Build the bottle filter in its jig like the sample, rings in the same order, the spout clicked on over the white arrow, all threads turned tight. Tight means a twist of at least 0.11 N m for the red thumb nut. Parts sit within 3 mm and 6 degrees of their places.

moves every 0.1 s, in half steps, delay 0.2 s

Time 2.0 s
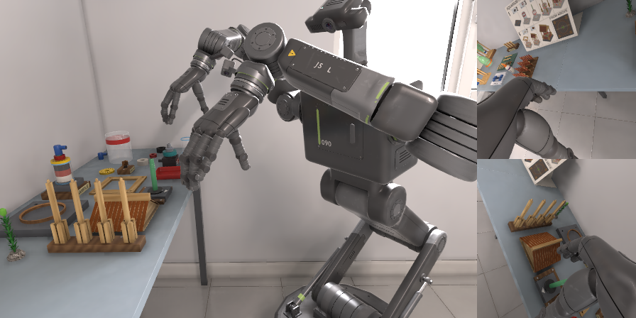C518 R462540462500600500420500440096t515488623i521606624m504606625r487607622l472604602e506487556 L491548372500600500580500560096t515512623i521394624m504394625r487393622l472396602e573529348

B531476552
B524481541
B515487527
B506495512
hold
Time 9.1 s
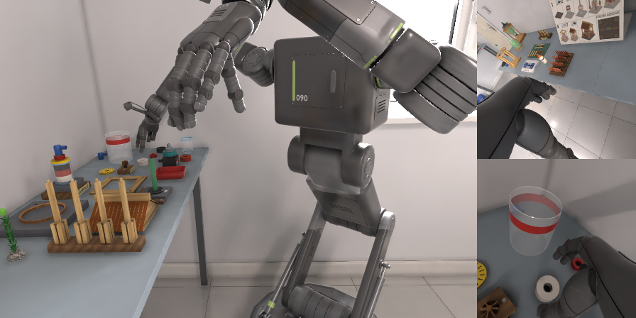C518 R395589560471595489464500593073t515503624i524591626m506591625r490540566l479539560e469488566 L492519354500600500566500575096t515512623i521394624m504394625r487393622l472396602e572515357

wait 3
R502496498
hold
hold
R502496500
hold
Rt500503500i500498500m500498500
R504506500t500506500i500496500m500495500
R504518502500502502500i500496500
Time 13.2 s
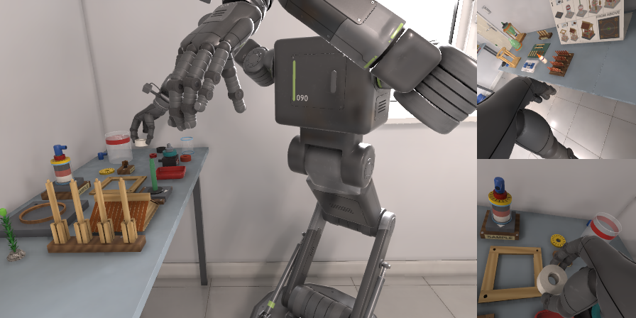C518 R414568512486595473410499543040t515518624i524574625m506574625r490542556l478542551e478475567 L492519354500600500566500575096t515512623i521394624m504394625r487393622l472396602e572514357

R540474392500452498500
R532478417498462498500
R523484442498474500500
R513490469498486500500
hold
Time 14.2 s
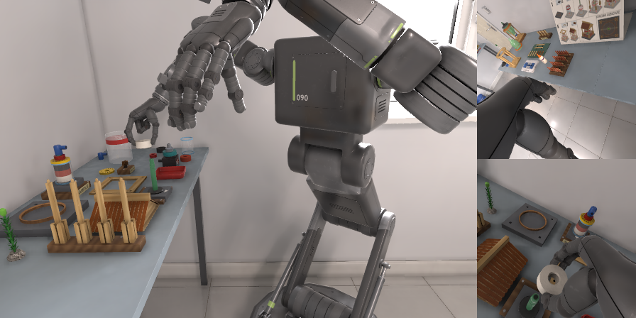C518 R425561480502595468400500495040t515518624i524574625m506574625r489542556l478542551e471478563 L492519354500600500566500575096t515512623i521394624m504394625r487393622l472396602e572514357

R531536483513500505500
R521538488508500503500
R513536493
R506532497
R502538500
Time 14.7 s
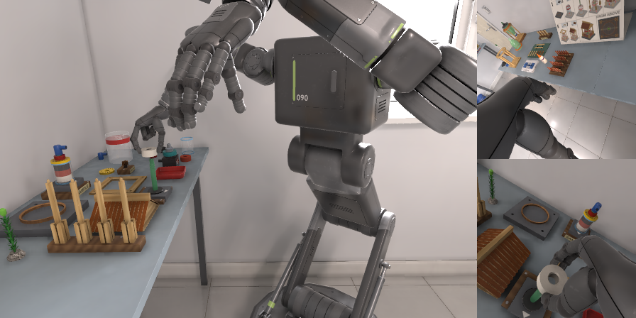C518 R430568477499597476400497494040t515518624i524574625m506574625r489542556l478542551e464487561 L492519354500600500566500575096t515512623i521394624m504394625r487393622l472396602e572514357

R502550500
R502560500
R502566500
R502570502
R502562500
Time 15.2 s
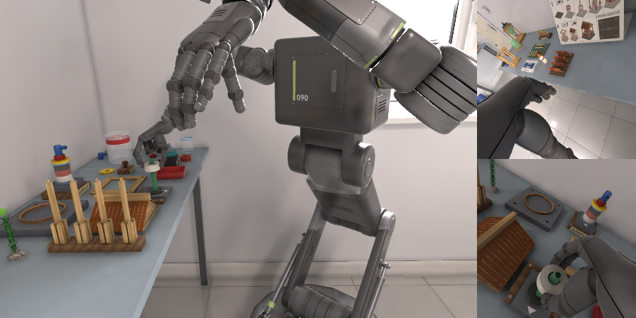C518 R431582477499597476400498494040t515518624i524574625m506574625r489542556l478542551e459499559 L492519354500600500566500575096t515512623i521394624m504394625r487393622l472396602e572514357

R502548500
R502530500
R502514500
hold
hold
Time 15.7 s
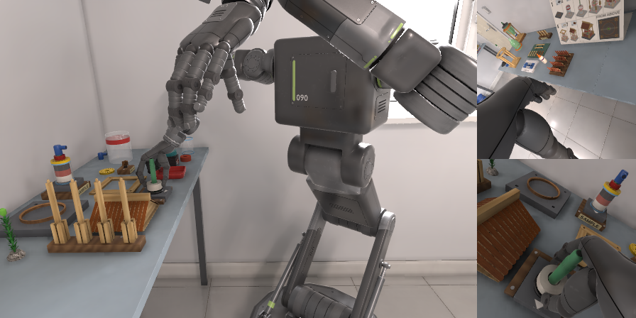C518 R431596477499597476400498494040t516518624i524574625m506574625r489542556l478542551e457508557 L492519354500600500566500575096t515512623i521394624m504394625r487393622l472396602e572514357

Rt500509499i500496500m500495499
R502496500t500503500i500499500m500498500
R502494500t500499500i500501500m500501500
R502490500t500499500i500501500m500501500
R502472500t500498500i500502500m500502500
R502446500t500498500i500503500m500503500
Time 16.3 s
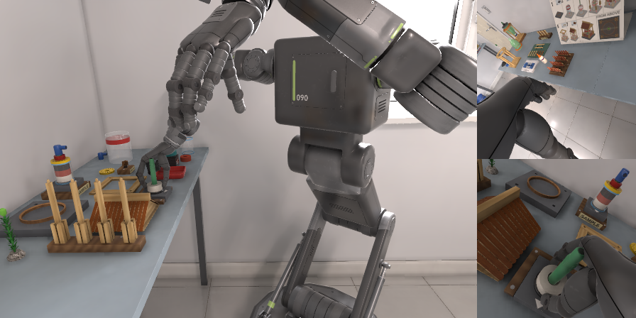C518 R431595477499597476400498494043t515517624i524575626m506575626r489542556l478542551e457508557 L492519354500600500566500575096t515512623i521394624m504394625r487393622l472396602e572514357

R502408498t500495500i500506500m500506500r500499502l500499501
R502382500t500490500i500511500m500511500r501497503
R501378506502502500500t500488500i500513500m500513500r500499506l501498505
R496392516502506500500r500499504l501499504
R482414544504516500500t500496500r500500503l501499506
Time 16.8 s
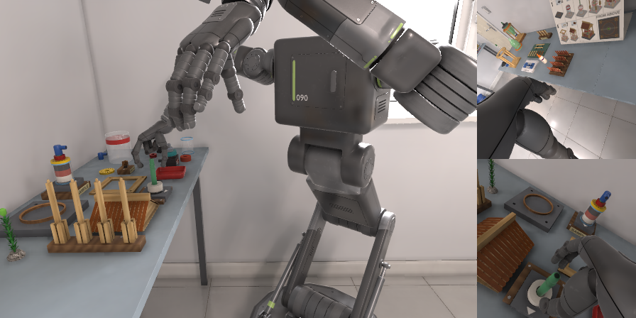C518 R430575477499597476400497495060t515509625i524584626m506584626r490540558l478541552e460495560 L492519354500600500566500575096t515512623i521394624m504394625r487393622l472396602e572514357

R467438577506530499500r500500502e563408510
R462466608508542497500r500500502l500499504e563420508
R464490626508548497500r500500502l500500502e555442507
R472506635510552497500r500500502e543460506
R485518638510554497500r500500502e532472503
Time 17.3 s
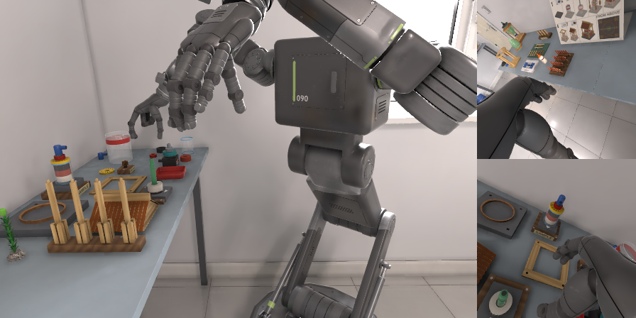C518 R423559496495598482402498519073t515503625i524591626m506591626r490540563l478539559e475472563 L492519354500600500566500575096t515512623i521394624m504394625r487393622l472396602e572515357

R499524639510556495500
R511528636509556493500r500500501
R524530632511554493500
R536532629509552493500
R548540624507552491500
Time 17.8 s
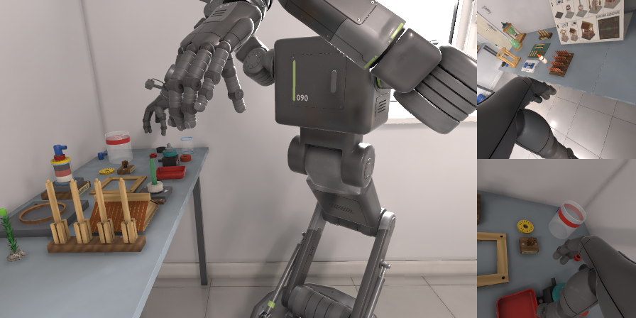C518 R422565533493599492423500564073t515503625i524591626m506591626r490540566l478539560e484464564 L492519354500600500566500575096t515512623i521394624m504394625r487393622l472396602e572514357

R555550617507548491500
R556566601505542493500
R552576582503534494500
R537572549504522496500
R518558524504512498500
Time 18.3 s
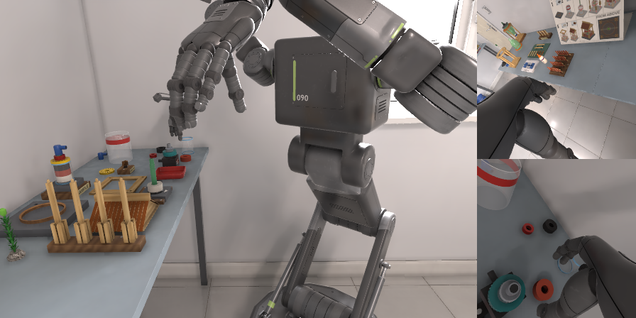C518 R435579564498600499457500590073t515503625i524591626m506591626r490540566l478539560e486465566 L492519354500600500566500575096t515512623i521394624m504394625r487393622l472396602e572514357

R507532505
hold
hold
hold
R502508498t500502500i500499500m500497500
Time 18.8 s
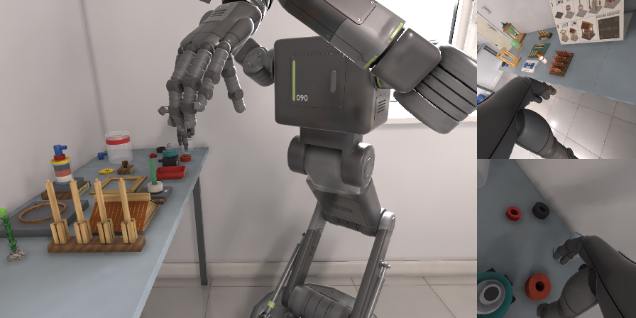C518 R439589569500600501464499593073t515503625i524591626m506591626r490540566l478539560e480473567 L492519354500600500566500575096t515512623i521394624m504394625r487393622l472396602e572514357

R502520498498500500500t500504500i500496500m500495500
R502534500t500504500
R502540500t500504500i500496500m500495500
R502542498t500504500i500496500m500495500
R502538498t500504500i500496500m500495500
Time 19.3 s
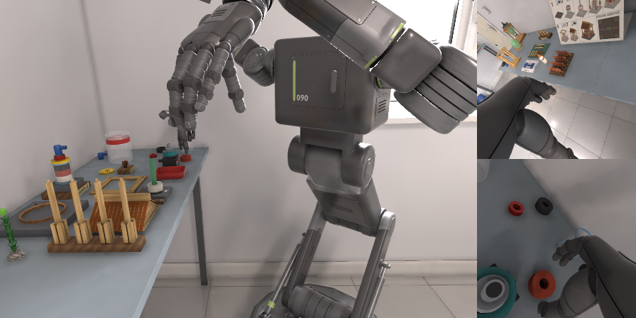C518 R439595569500600500464500593066t515506625i524587626m506586626r490540566l478539560e478476567 L492519354500600500566500575096t515512623i521394624m504394625r487393622l472396602e572514357

R502528498t500504500i500496500m500495500
R502514498t500504500i500496500m500494500
R502504500t500504500i500495500m500494500
R502500500t500504500i500495500m500494500
Rt500504500i500495500m500494500
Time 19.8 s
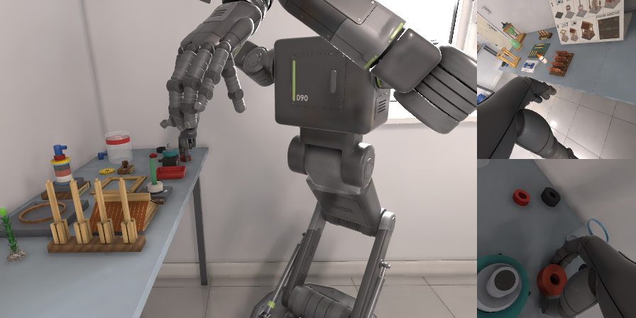C518 R439602569500600500464500593052t515512625i524581626m506578626r490540566l478539560e473483567 L492519354500600500566500575096t515512623i521394624m504394625r487393622l472396602e572514357

Rt500504500i500494500m500494500
Rt500504500i500494500m500497500
Rt500499500i500494500m500500499
Ri500494500m500500499
Rt500504499i500498499m500496499
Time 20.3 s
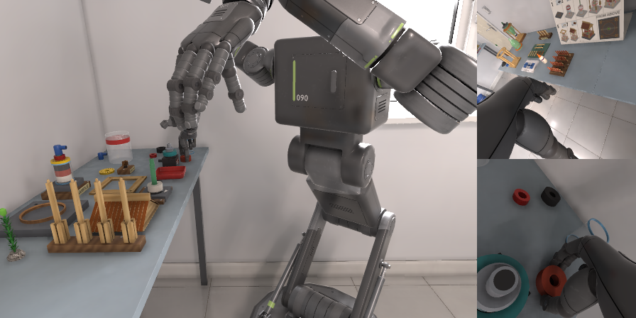C518 R439603569500600500464500593042t515515625i524573626m506572626r490540566l478539560e473484567 L492519354500600500566500575096t515512623i521394624m504394625r487393622l472396602e572514357

R502494498t500510499i499498499m500494499r500500499l501500499
R502474498t501515498i499497499m500493498r500500497l501500497
R500446498500498500500t501512498m500494498
R495408490500496500500i500495499r500500497
R488382477500492498500t500511499r500500497l501500498
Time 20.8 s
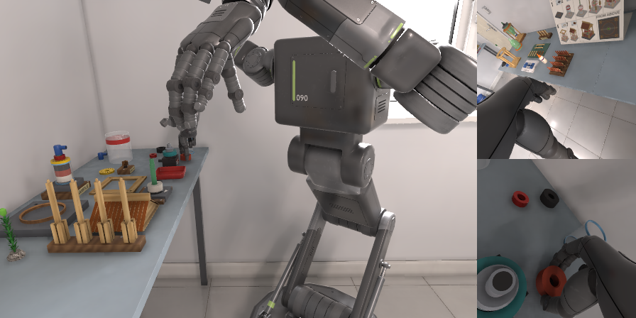C518 R439599569500600500464500593040t516516624i524571625m506571625r490540564l479539558e474482567 L492519354500600500566500575096t515512623i521394624m504394625r487393622l472396602e572514357

R474374456500482500500t500512499l501500498
R462380433500472500500i499495499m500493498r500500497l500500498
R453400410500460500500t500513498l500500498
R450424392500452498500r500501497l500500498
R452448374498446500500e486490481
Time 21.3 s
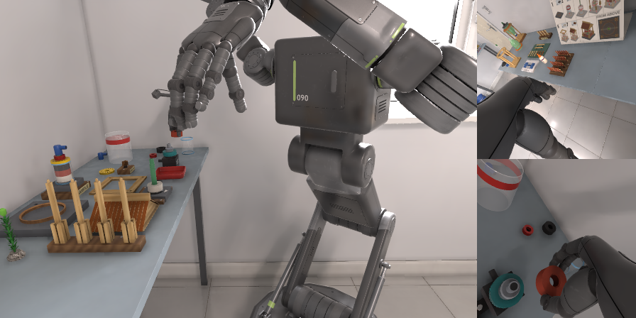C518 R433570558500600500449500586040t516516624i524571625m507571625r490540560l479539555e487463564 L492518354500600500566500575096t515512623i521394624m504394625r487393622l472396602e572514357

R461468365498444500500r500501498l500501498
R474484356498440500500
R488494354500440500500
R503500355500440500500r499501499l500501499
R517502356498442500500
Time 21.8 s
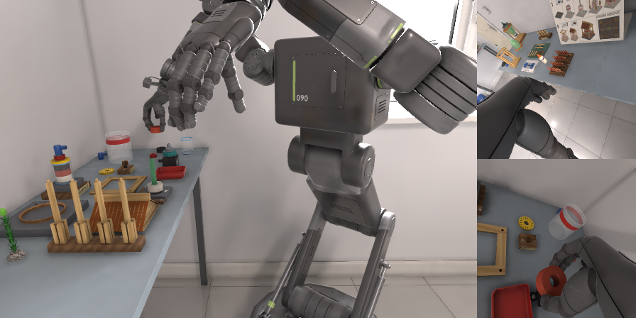C518 R422560524501600500414500551040t515516624i524571625m507571625r490541557l479540552e483461560 L492519354500600500566500575096t515512623i521394624m504394625r487393622l472396602e572514357

R529500363498444500500e444546485
R538500374498448500500t501512498m499493498r500502499e444550481
R537500400498460500500e454546484
R528500431498474500500
R517498466498486500500
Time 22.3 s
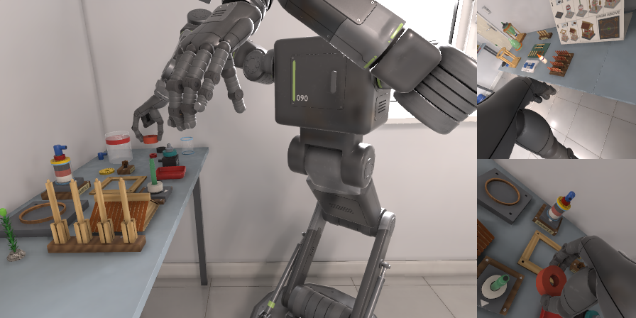C518 R428561489501600501400501503040t516516624i524571625m506571625r490542556l478541551e468472556 L492519354500600500566500575096t515512623i521394624m504394625r487393622l472396602e572514357

R507496489
hold
hold
R502514480502500502500
R503530464
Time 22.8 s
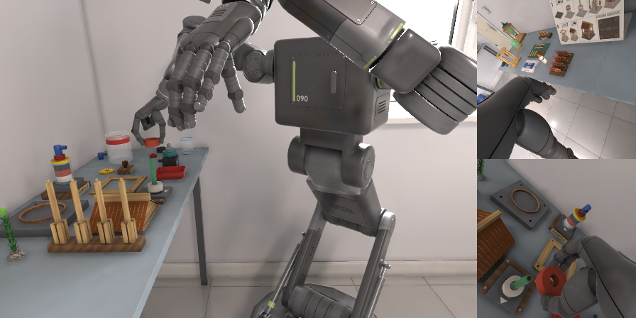C518 R430561482501600500400501494040t516516624i524571625m506571625r490543556l478541551e463478555 L492519354500600500566500575096t515512623i521394624m504394625r487393622l472396602e572515357

R501542466504500502500
R500542480
R503538492
R504534498
R504544500
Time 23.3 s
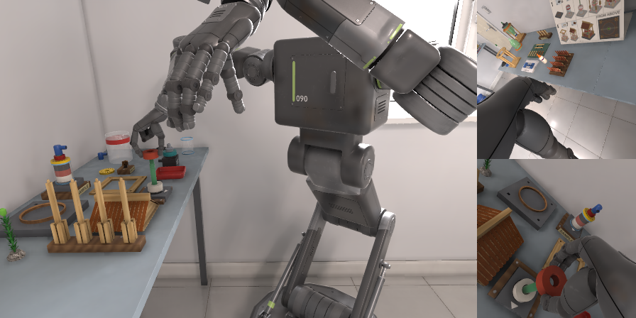C518 R430571476500600503400500494040t516516624i524571625m506571625r490543556l478541551e454495551 L491519354500600500566500575096t515512623i521394624m504394625r487393622l472396602e572515357

R504558500e481496470
R502568498500502500500e474488456
R502568498t499512499
R504556500
R504534500
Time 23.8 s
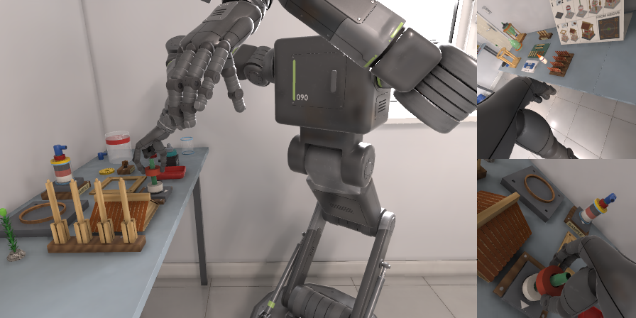C518 R430584476499600503400500495040t516516624i524571625m506571625r490543556l478541551e450495545 L492518354500600500566500575096t515512623i521394624m504394625r487393622l472396602e572514357

R502514500
hold
hold
Rt502513498
Rt502510499i500497500m500494499
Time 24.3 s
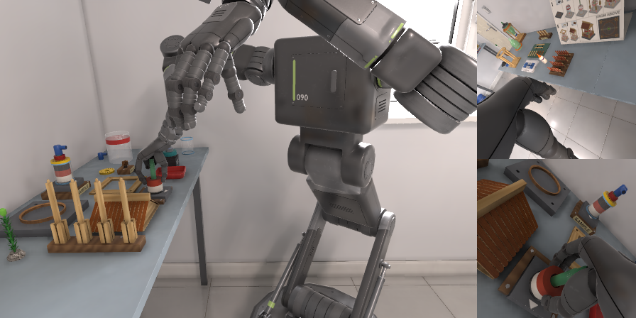C518 R430591476499600503400500495040t514516625i524571625m506571625r490543556l478541551e447496539 L492519354500600500566500575096t515512623i521394624m504394625r487393622l472396602e572514357

Rt500503500i500499500m500498500
Rt500499500i500501500m500501500
R504496500t500499500i500501500m500501500
R504492500t500498500i500502500m500502500
R502472500t500498500i500502500m500502500
R502446502t500495500i500507500m500507500r500499501l500499501
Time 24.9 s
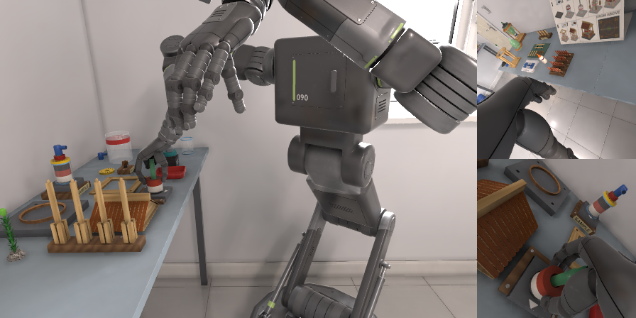C518 R430591476500600503400500495043t514514625i524572626m506573626r490543556l478541551e447496539 L492519354500600500566500575096t515512623i521394624m504394625r487393622l472396602e572514357

R502414502t500491500i500512500m500512500r500499502l501498503e535538573
R502394502t501494500r500498506l501498505e541570578
R504406502t501498500r500499504e529574554
R504430500r500499506
R504464500r500499505l500500502
